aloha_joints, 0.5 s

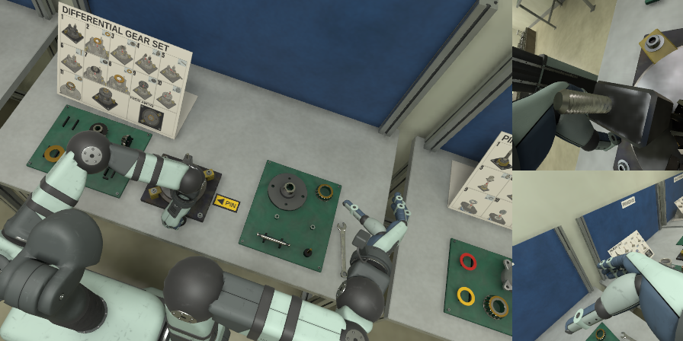R joints 170 -12 -92 107 -80 -6 73, 384 -427 1379, 83 44 -35, 47 -88 -1, 81, tips 13 -10 103, 18 89 104, 3 90 105, -11 90 102. L joints 114 -10 59 86 62 -50 154, 377 -31 894, 15 -19 -97, 87 -45 22, 32, tips 13 -9 105, 13 -69 105, 5 -36 62, -8 -34 55. Torso joints 715. Base. Camera 33 -221 2039, 45 2 -89, 31 -94 13
[1.992, -0.168, 1.031, 1.507, 1.083, -0.875, 2.680, 0.39, 0.013, -0.009, 0.105, 0.013, -0.069, 0.105, 0.005, -0.036, 0.062, -0.008, -0.034, 0.055, 2.963, -0.201, -1.598, 1.873, -1.404, -0.101, 1.283, 1.00, 0.013, -0.010, 0.103, 0.018, 0.089, 0.104, 0.003, 0.090, 0.105, -0.011, 0.090, 0.102, 0.715, 0.000, 0.000, 0.000]

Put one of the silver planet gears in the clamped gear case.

[1.966, -0.181, 1.015, 1.487, 1.072, -0.859, 2.678, 0.39, 0.013, -0.009, 0.105, 0.013, -0.069, 0.105, 0.005, -0.036, 0.062, -0.008, -0.034, 0.055, 2.963, -0.201, -1.598, 1.873, -1.404, -0.101, 1.282, 1.00, 0.013, -0.010, 0.103, 0.018, 0.089, 0.104, 0.003, 0.090, 0.105, -0.011, 0.090, 0.102, 0.715, 0.000, 0.000, 0.000]
